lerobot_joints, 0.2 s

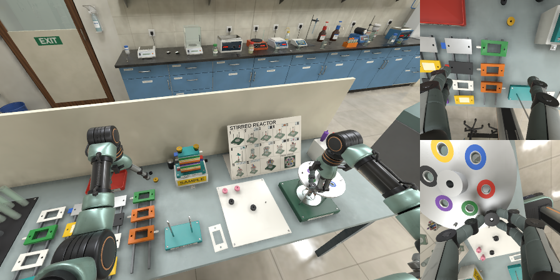R joints 4 57 94 58 -96 -162, 433 -513 191, 1 1 -100, -97 26 0, 18, tips 0 -17 145, 12 19 146, -12 18 147. L joints 39 -2 73 -2 -112 91, 603 218 202, 0 0 -100, 0 -100 0, 126, tips 0 75 145, 12 -74 147, -12 -74 147. Torso joints 813. Base. Head -12 42. Camera 136 -19 795, 72 -16 -67, -21 -98 0
{"right_j1.pos": 4.3, "right_j2.pos": 57.5, "right_j3.pos": 94.2, "right_j4.pos": 58.1, "right_j5.pos": -96.1, "right_j6.pos": -161.6, "right_grip.pos": 14, "right_thumb_x.pos": 0.0, "right_thumb_y.pos": -17.0, "right_thumb_z.pos": 145.1, "right_index_x.pos": 11.5, "right_index_y.pos": 18.8, "right_index_z.pos": 146.5, "right_middle_x.pos": -11.5, "right_middle_y.pos": 17.8, "right_middle_z.pos": 146.5, "left_j1.pos": 39.2, "left_j2.pos": -2.4, "left_j3.pos": 72.9, "left_j4.pos": -1.9, "left_j5.pos": -111.8, "left_j6.pos": 90.8, "left_grip.pos": 100, "left_thumb_x.pos": 0.0, "left_thumb_y.pos": 75.1, "left_thumb_z.pos": 145.4, "left_index_x.pos": 11.5, "left_index_y.pos": -74.1, "left_index_z.pos": 146.5, "left_middle_x.pos": -11.5, "left_middle_y.pos": -74.1, "left_middle_z.pos": 146.5, "t1.pos": 812.9, "forward.pos": 0.0, "left.pos": 0.0, "turn_left.pos": 0.0, "pan.pos": -12.4, "tilt.pos": 42.2}

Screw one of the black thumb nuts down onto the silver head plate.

{"right_j1.pos": 4.0, "right_j2.pos": 57.7, "right_j3.pos": 94.5, "right_j4.pos": 58.2, "right_j5.pos": -95.8, "right_j6.pos": -135.4, "right_grip.pos": 2, "right_thumb_x.pos": 0.0, "right_thumb_y.pos": -7.9, "right_thumb_z.pos": 141.6, "right_index_x.pos": 11.5, "right_index_y.pos": 12.0, "right_index_z.pos": 144.6, "right_middle_x.pos": -11.5, "right_middle_y.pos": 9.4, "right_middle_z.pos": 143.8, "left_j1.pos": 39.2, "left_j2.pos": -2.4, "left_j3.pos": 73.1, "left_j4.pos": -1.9, "left_j5.pos": -111.9, "left_j6.pos": 90.8, "left_grip.pos": 100, "left_thumb_x.pos": 0.0, "left_thumb_y.pos": 75.2, "left_thumb_z.pos": 145.4, "left_index_x.pos": 11.5, "left_index_y.pos": -74.1, "left_index_z.pos": 146.5, "left_middle_x.pos": -11.5, "left_middle_y.pos": -74.1, "left_middle_z.pos": 146.5, "t1.pos": 812.9, "forward.pos": 0.0, "left.pos": -0.2, "turn_left.pos": 0.0, "pan.pos": -12.4, "tilt.pos": 42.2}
